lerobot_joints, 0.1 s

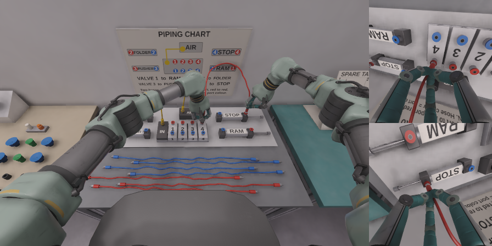R joints 81 33 -96 42 125 -77 -18, 676 -334 119, 18 19 -97, 69 68 26, 0, tips 0 -3 144, 7 3 148, -8 3 148. L joints 70 -2 -76 53 91 -86 23, 614 -89 104, 16 -23 -96, -56 78 -28, 0, tips 0 4 143, 7 -3 146, -7 -4 146. Torso joints 461. Base. Head 0 50. Camera 100 -2 672, 64 0 -77, 0 -100 0
{"right_j1.pos": 80.6, "right_j2.pos": 32.8, "right_j3.pos": -96.0, "right_j4.pos": 41.8, "right_j5.pos": 124.5, "right_j6.pos": -76.6, "right_j7.pos": -17.6, "right_grip.pos": 0, "right_thumb_x.pos": 0.0, "right_thumb_y.pos": -3.0, "right_thumb_z.pos": 143.8, "right_index_x.pos": 7.4, "right_index_y.pos": 3.1, "right_index_z.pos": 148.5, "right_middle_x.pos": -7.6, "right_middle_y.pos": 2.8, "right_middle_z.pos": 147.8, "left_j1.pos": 70.0, "left_j2.pos": -2.4, "left_j3.pos": -75.9, "left_j4.pos": 52.7, "left_j5.pos": 91.1, "left_j6.pos": -86.5, "left_j7.pos": 23.2, "left_grip.pos": 0, "left_thumb_x.pos": 0.0, "left_thumb_y.pos": 4.4, "left_thumb_z.pos": 143.1, "left_index_x.pos": 7.4, "left_index_y.pos": -3.4, "left_index_z.pos": 146.3, "left_middle_x.pos": -7.1, "left_middle_y.pos": -4.2, "left_middle_z.pos": 146.3, "t1.pos": 461.1, "forward.pos": 0.0, "left.pos": 0.0, "turn_left.pos": 0.0, "pan.pos": 0.0, "tilt.pos": 50.1}

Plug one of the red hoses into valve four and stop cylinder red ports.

{"right_j1.pos": 80.6, "right_j2.pos": 32.5, "right_j3.pos": -95.9, "right_j4.pos": 41.0, "right_j5.pos": 124.8, "right_j6.pos": -76.9, "right_j7.pos": -18.0, "right_grip.pos": 6, "right_thumb_x.pos": 0.0, "right_thumb_y.pos": 5.3, "right_thumb_z.pos": 139.7, "right_index_x.pos": -13.5, "right_index_y.pos": -7.9, "right_index_z.pos": 134.2, "right_middle_x.pos": 12.9, "right_middle_y.pos": -8.0, "right_middle_z.pos": 134.2, "left_j1.pos": 69.1, "left_j2.pos": -3.2, "left_j3.pos": -76.3, "left_j4.pos": 50.4, "left_j5.pos": 90.5, "left_j6.pos": -85.8, "left_j7.pos": 21.8, "left_grip.pos": 0, "left_thumb_x.pos": 0.0, "left_thumb_y.pos": 5.4, "left_thumb_z.pos": 143.7, "left_index_x.pos": -1.9, "left_index_y.pos": 1.0, "left_index_z.pos": 142.3, "left_middle_x.pos": 1.3, "left_middle_y.pos": 0.3, "left_middle_z.pos": 142.3, "t1.pos": 460.7, "forward.pos": 0.0, "left.pos": 0.0, "turn_left.pos": 0.0, "pan.pos": 0.0, "tilt.pos": 50.0}
